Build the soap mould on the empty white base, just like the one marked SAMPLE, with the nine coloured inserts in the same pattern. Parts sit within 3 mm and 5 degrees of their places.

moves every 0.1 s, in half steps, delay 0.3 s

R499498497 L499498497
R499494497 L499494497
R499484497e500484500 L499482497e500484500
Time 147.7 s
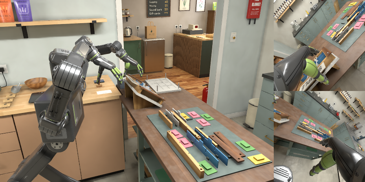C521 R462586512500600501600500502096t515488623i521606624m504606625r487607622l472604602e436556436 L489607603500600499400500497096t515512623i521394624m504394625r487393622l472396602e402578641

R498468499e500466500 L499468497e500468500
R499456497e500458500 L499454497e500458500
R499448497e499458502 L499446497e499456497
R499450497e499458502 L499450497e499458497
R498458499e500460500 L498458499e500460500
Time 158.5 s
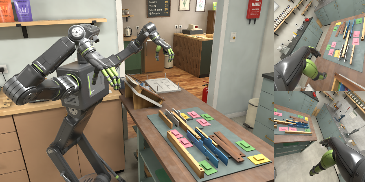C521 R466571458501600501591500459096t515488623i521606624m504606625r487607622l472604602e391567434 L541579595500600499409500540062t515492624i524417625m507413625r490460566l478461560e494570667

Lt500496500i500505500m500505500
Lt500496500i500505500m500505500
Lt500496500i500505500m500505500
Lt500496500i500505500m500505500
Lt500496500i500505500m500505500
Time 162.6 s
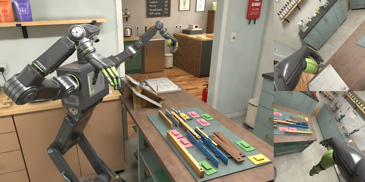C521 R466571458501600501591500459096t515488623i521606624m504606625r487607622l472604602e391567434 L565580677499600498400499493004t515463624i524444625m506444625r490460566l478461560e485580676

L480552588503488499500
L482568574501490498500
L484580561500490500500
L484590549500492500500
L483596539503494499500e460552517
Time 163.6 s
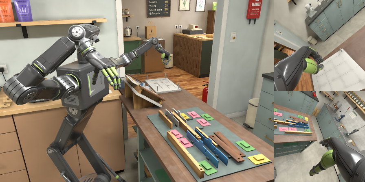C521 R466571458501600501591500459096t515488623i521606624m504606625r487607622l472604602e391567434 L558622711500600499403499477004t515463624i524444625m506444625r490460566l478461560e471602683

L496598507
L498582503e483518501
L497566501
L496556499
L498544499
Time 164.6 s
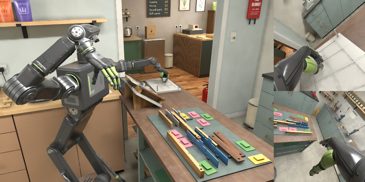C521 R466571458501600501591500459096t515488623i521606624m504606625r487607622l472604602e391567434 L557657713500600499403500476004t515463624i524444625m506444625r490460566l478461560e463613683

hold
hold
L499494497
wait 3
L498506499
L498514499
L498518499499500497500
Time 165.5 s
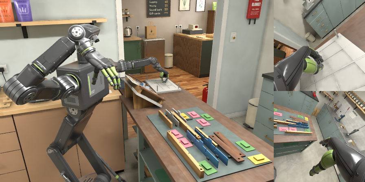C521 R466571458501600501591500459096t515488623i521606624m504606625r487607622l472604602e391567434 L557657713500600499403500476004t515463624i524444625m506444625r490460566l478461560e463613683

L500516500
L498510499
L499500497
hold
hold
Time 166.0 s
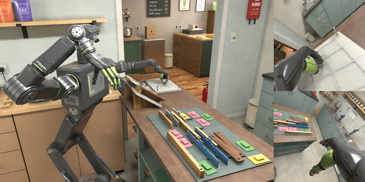C521 R466571458501600501591500459096t515488623i521606624m504606625r487607622l472604602e391567434 L557661713501600499403501476004t515463624i524444625m506444625r490460566l478461560e463614683

L499498497
L499500497
L498502499
L498506499
L498506499
L499506497
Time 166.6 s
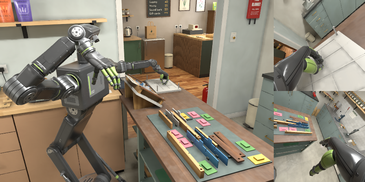C521 R466571458501600501591500459096t515488623i521606624m504606625r487607622l472604602e391567434 L558662713501600499403501476004t515463624i524444625m506444625r490460566l478461560e463614683

L499504497
L498496499t500499500
hold
hold
L498498499
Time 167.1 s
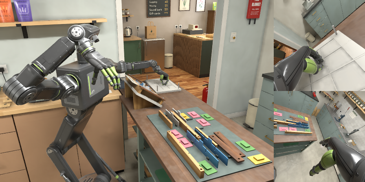C521 R466571458501600501591500459096t515488623i521606624m504606625r487607622l472604602e391567434 L558663713501600498403501476003t514462624i524444625m506444625r490460566l478461560e463614683

hold
hold
L500498493
L503500485
L504502479
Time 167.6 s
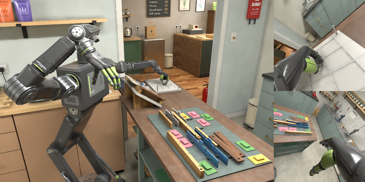C521 R466571458501600501591500459096t515488623i521606624m504606625r487607622l472604602e391567434 L558663713501600499403501476003t515462624i524444625m506444625r490460566l478461560e463615683

L507502471
L510502463t502501500i501499501
L512502457
L514500454i503497502
L514498454t501501501
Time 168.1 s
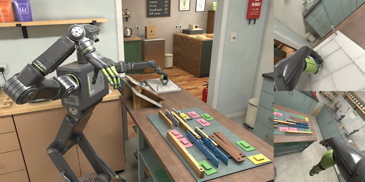C521 R466571459501600501591500459096t515488623i521606624m504606625r487607622l472604602e391567434 L558663711501600499403501475001t514461624i522446624m506444625r490460566l478461560e462615683

L517498453i503497501
L515498455498502499500t500496499i501499500m500503499r500500498l501500498
L514498454r500500497l501500497
L513498458t500497499m500502500r500500497
L514498457t500499500i502496501r500500497l500500498
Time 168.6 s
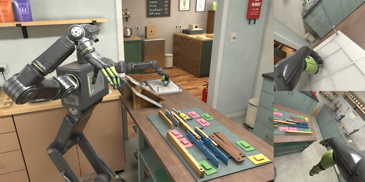C521 R466571458501600501591500459096t515488623i521606624m504606625r487607622l472604602e391567434 L560663704501600500403501474001t515462624i522449624m506444625r490460566l478461560e463614683

L514498454t500501500m500499500r500499498
L514498454m500499500r500499500
L515498455
L514498457l500500501
L514498457t501497500i501497502m500501500l500499500
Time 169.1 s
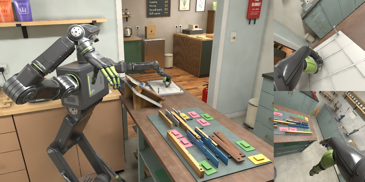C521 R465571459501600501591500459096t515488623i521606624m504606625r487607622l472604602e391567434 L563663697501600500403501475000t515460624i522449623m506446624r490459562l479461556e464614683

L514498457t501496499i501498501r500500498l500499499
L515498455l500499498
L514498454t501498499i502497501r499500497l500500498
L514498454t501500500m500499500r499500499
L514498457l501500500
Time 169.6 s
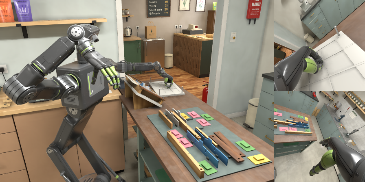C521 R465571459501600501591500459096t515488623i521606624m504606625r487607622l472604602e391567434 L565663690500600500403500474000t515459623i521449623m506447624r490459561l478460556e465613683

L514496457t500501501m500498501r500500502l501500501
L513498456i502497501
L514498457l500500501
L512498460r500500501
L512500464i501497501r500500501l500501501
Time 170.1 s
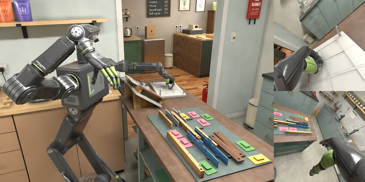C521 R465571458501600501591500459096t515488623i521606624m504606625r487607622l472604602e391567434 L567663683501600500403500475000t515460624i522449624m506447624r490459561l479460555e468611682

L510500466t500502500r500500501l501501501
L510500466r500500501l501500501
L512500464m500498501r500500501
L511500462r500500501l500500501
L511500462t501500501m500498501
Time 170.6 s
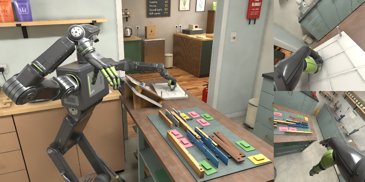C521 R466571458501600501591500459096t515488623i521606624m504606625r487607622l472604602e391567434 L570663675501600499403500475000t515459624i522448624m506447624r490459563l479461557e471608682

L510500463t501499500i501497501m500499500
L510500463r500500499l500500499
L510500463t501501500
L510500463m500499501
L510500463
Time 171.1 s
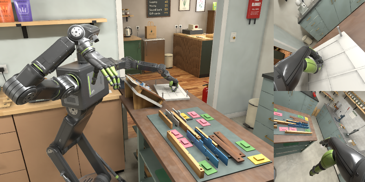C521 R466571458501600501591500459096t515488623i521606624m504606625r487607622l472604602e391567434 L572663668500600500403500475000t515459624i522448624m506446624r490459564l478461558e475603681

L510498463t501499500i501498501
L510498463m500499500r500500499l501500499
L510500463499502497500
L510500463
L510500463t501500500i501497501
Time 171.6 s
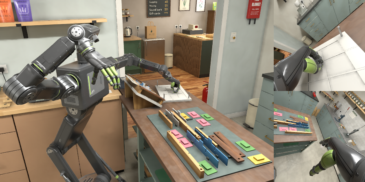C521 R466571458501600501591500459096t515488623i521606624m504606625r487607622l472604602e391567434 L574663661500600499403500475000t514459623i522448624m506446624r490459563l478461557e481594679

L510500463
L510498463
L511498462
L511498462t501499500i501498501
L510498463
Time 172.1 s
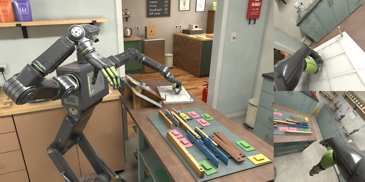C521 R466571458501600501591500459096t515488623i521606624m504606625r487607622l472604602e391567434 L577663654501600500403501475000t514459623i522448624m506446624r490459562l479461556e488584675

L508498469
L505498477r500499499
Lt501500500
Li501497501
Lt501501500r500500501
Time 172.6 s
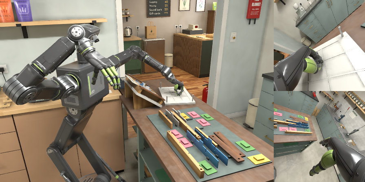C521 R466571458501600501591500459096t515488623i521606624m504606625r487607622l472604602e391567434 L579663648501600500403501475000t514459623i522448624m506446624r490459562l479461556e493580671

L504500483l500500501
L506498473
L510498463t501498500i501498501
L510498459t501497499m500501500r500500499l500499499
L508498462r500500498l500499498
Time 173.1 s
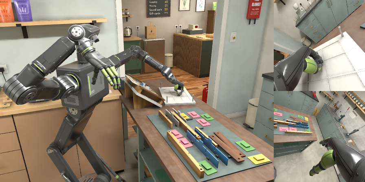C521 R466571458501600501591500459096t515488623i521606624m504606625r487607622l472604602e391567434 L579663648501600500403501475000t514460623i522449623m506446624r490459562l479461557e494580670

Lr500500497
Lt501504501i502495502m500498501r500501505l501502503
L501498491i502494502
Li503493502m500497501
L498492499i503492503m501497502l500500501
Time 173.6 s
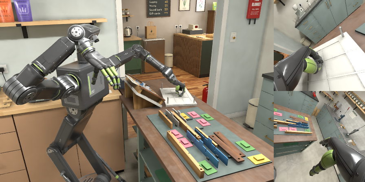C521 R466571458501600501591500459096t515488623i521606624m504606625r487607622l472604602e391567434 L580663642501600500403501475000t514459623i522449623m506447624r490459560l478460555e497578667

L499480497t500503502i503492503m501497502l500499501
L501470496t500501501i502492503
L497468501i500499500m500500499
L497474505i499503499
hold
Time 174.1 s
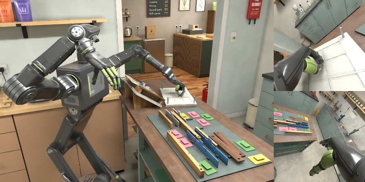C521 R466571458500600501591500459096t515488623i521606624m504606625r487607622l472604602e391567434 L581660642501600499403501476006t515463625i525441627m507443626r490460566l479461559e495578669

L496496502i499502499
hold
hold
hold
hold
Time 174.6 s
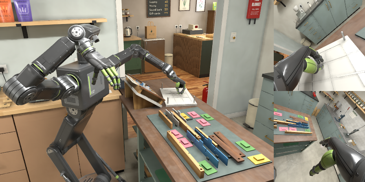C521 R466571458501600501591500459096t515488623i521606624m504606625r487607622l472604602e391567434 L580657643501600499403501475004t515463625i524444625m507444625r490460566l479461560e493578670

hold
L497484501
L498468499
L498444499
L498420499
L497404498
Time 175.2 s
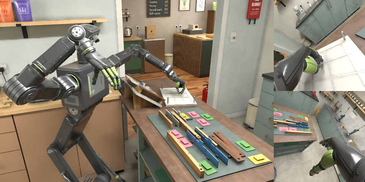C521 R466571458500600501591500459096t515488623i521606624m504606625r487607622l472604602e391567434 L580655643501600499403501475004t515463625i524444625m507444625r490460566l479461560e492578671

L497398498
L498394499499500502500
L498394499
L498394499
L498394499
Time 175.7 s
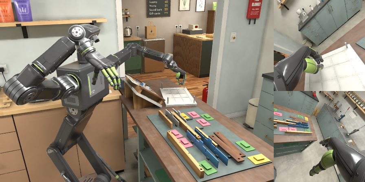C521 R466571458501600501591500459096t515488623i521606624m504606625r487607622l472604602e391567434 L580632643501600499403501476004t515463625i524444625m507444625r490460566l479461560e488573673

L497400498
L497412498
L498436499
L497460501
L497480501
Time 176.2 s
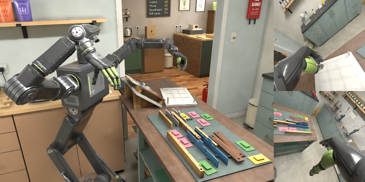C521 R466571458500600501591500459096t515488623i521606624m504606625r487607622l472604602e391567434 L580603642501600499403501476004t515463625i524444625m507444625r490460566l479461560e487563670

hold
hold
hold
hold
L496498502
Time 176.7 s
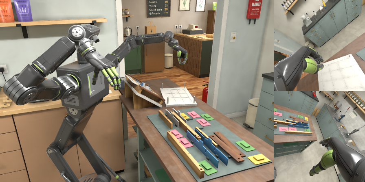C521 R466571458500600501591500459096t515488623i521606624m504606625r487607622l472604602e391567434 L580597642501600499403501476004t515463625i524444625m507444625r490460566l479461560e487560668

L494496508498498499500
L493494517497494498500
L491494528497492498500
L491496535497492498500
L488496540497490498500
L486498546497488498500
L484500549495486497500
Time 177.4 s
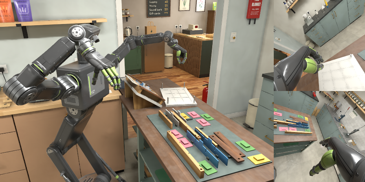C521 R466571458501600501591500459096t515488623i521606624m504606625r487607622l472604602e391567434 L579597647502600497404501472004t515463625i524444625m507444625r490460566l479461560e485563671

L483506551492484497500e481530521
L482510548492484497500e482530519
L483514544491486499500
L485520538490486501500
L489526531490486501500e497550512
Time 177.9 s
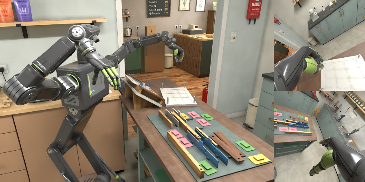C521 R466571458500600501591500459096t515488623i521606624m504606625r487607622l472604602e391567434 L576598661506599491409501458004t515463625i524444625m507444625r490460566l479461560e480572677

L493528522490488501500e499550509
L499528509488490499500
L503526495488490499500e517554497
L507524483490492501500e522554493
L512520472490496501500e529550486
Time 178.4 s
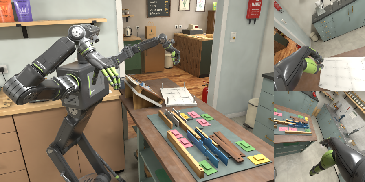C521 R466571458501600501591500459096t515488623i521606624m504606625r487607622l472604602e391567434 L574605668508598482414497449004t515463625i524444625m507444625r490460566l479461560e480587680

L520510458491498499500e536542478
L524504446493500500500e543534471
L526498436494502498500e548534464
L529496423496504499500e552526458
L530500407496506502500e560516449
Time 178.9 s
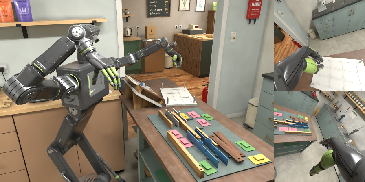C521 R466571458500600501591500459096t515488623i521606624m504606625r487607622l472604602e391567434 L578610661509596472417492445004t515463625i524444625m507444625r490460566l479461560e489599675

L531500391498506506500e565510438
L527500379503508507500e565506431
L521492370508514506500e560496427
L515486368513518506500e557480425
L507482373517518504500e550476425
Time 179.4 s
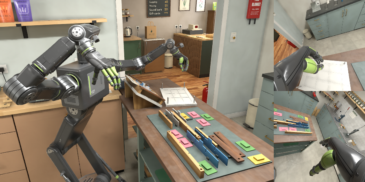C521 R466571458500600501591500459096t515488623i521606624m504606625r487607622l472604602e391567434 L588611632504595470414487450004t515463625i524444625m507444625r490460566l479461560e505603659

L501476383517518499500e543474428
L496470394517516499500e535466432
L493468409518514498500e529464438
L493468423517512497500e522468445
L490472438515510496500e516474451
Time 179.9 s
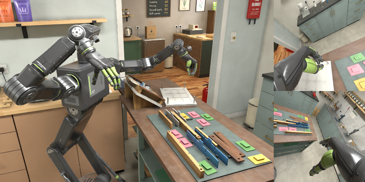C521 R466572458500600501591500459096t515488623i521606624m504606625r487607622l472604602e391567434 L590607602497599483408491462004t515463625i524444625m507444625r490460566l479461560e518597640

L490472453512508496500e510476463
L492480466509506497500e507484471
L494484479505502496500e505484482
L497494491
hold
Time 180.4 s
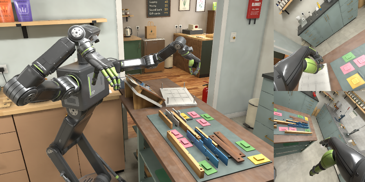C521 R466571457501600501591500459096t515488623i521606624m504606625r487607622l472604602e391567434 L589599585499600498405498470004t515463625i524444625m507444625r490460566l479461560e522589628

L498498503500502500500
L498498503
hold
hold
Le497482508
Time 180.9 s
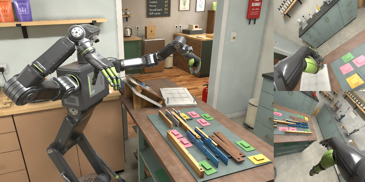C521 R466571458501600501591500459096t515488623i521606624m504606625r487607622l472604602e391567434 L588598583500600500404500471004t515463625i524444625m507444625r490460566l479461560e522588627

Le492462519
Le491462518
Le491464513
Le489462512
Le491464511
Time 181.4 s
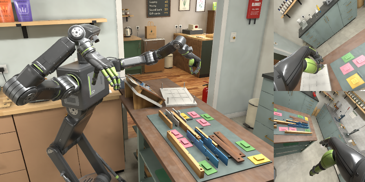C521 R466571458501600501591500459096t515488623i521606624m504606625r487607622l472604602e391567434 L588598583500600500404500471004t515463625i524444625m507444625r490460566l479461560e521582630

Le490466508
Le489462505
L499496502e488464504
Le490468501
hold
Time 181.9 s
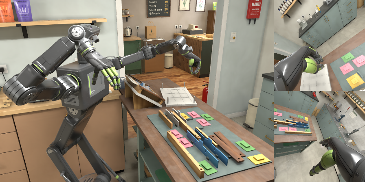C521 R466571458500600501591500459096t515488623i521606624m504606625r487607622l472604602e391567434 L588598583500600500404500471004t515463625i524444625m507444625r490460566l479461560e518572633

hold
hold
L501500488t500505499i500495500m500495500
L502500472t500516499i500485500m500484500
L502502458498498499500t500515500i500485500
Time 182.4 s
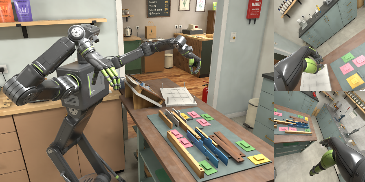C521 R466571458501600501591500459096t515488623i521606624m504606625r487607622l472604602e391567434 L588598583500600500404500471004t515463625i524444625m507444625r490460566l479461560e517568634

L502512453
L502540461499500497500
L503570471499500497500
L501592484e509532497
L499602490
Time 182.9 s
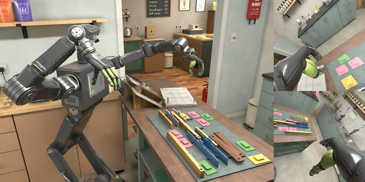C521 R466571457501600501591500459096t515488623i521606624m504606625r487607622l472604602e391567434 L590603572501600499404500470035t515478624i524428625m507428625r490460566l479461560e519570626

L499606494
L499606494
L499606497
L499604497e505544496
L498592499e504532491
